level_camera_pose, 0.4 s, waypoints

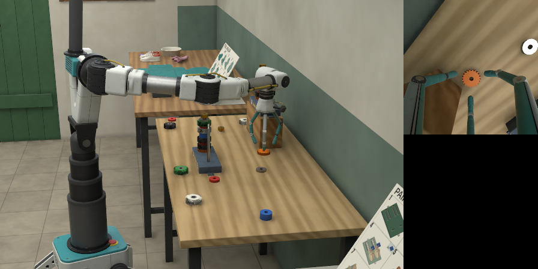R 267 872 2271, 0 100 0, -93 0 -37, 77, tips 0 -45 199, 39 22 199, -39 22 199. Base. Camera 917, 0 34 94, 100 0 0
R567718818500600500407500463077t500500500i500500500m500500500 B500500500

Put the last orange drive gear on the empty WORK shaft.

R567726818500600500407500463062t500506500i494497500m506497500
